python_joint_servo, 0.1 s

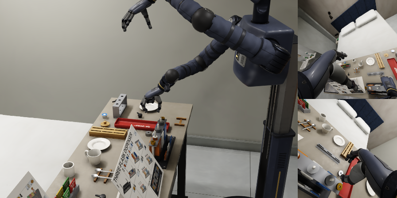R joints 27 33 -48 107 9 -82 63, 521 -178 200, 0 -1 -100, 97 -24 0, 49, tips 15 15 124, 24 79 125, 7 79 125, -10 40 66, -22 39 59. L joints 119 -6 -84 55 -101 91 -119, 591 -110 676, 0 0 -100, -100 0 0, 96, tips 15 12 123, 21 -106 124, 4 -106 125, -13 -107 122, -28 -104 102. Torso joints 891. Base. Camera 754 1643 1183, -11 -89 -45, -99 13 -2
right.servo_j([0.463, 0.582, -0.845, 1.871, 0.150, -1.440, 1.107])
right.gripper.move(0.049)
right.move_thumb(0.015, 0.015, 0.124)
right.move_index(0.024, 0.079, 0.125)
right.move_middle(0.007, 0.079, 0.125)
right.move_ring(-0.010, 0.040, 0.066)
right.move_little(-0.022, 0.039, 0.059)
left.servo_j([2.072, -0.112, -1.464, 0.967, -1.759, 1.590, -2.071])
left.gripper.move(0.096)
left.move_thumb(0.015, 0.012, 0.123)
left.move_index(0.021, -0.106, 0.124)
left.move_middle(0.004, -0.106, 0.125)
left.move_ring(-0.013, -0.107, 0.122)
left.move_little(-0.028, -0.104, 0.102)
torso.move(0.891)
base.move(0.000, 0.000, 0.000)

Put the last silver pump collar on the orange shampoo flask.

right.servo_j([0.465, 0.779, -0.860, 1.799, 0.394, -1.059, 0.818])
right.gripper.move(0.050)
right.move_thumb(0.015, 0.014, 0.124)
right.move_little(-0.021, 0.039, 0.059)
left.servo_j([2.071, -0.110, -1.464, 0.967, -1.759, 1.589, -2.073])
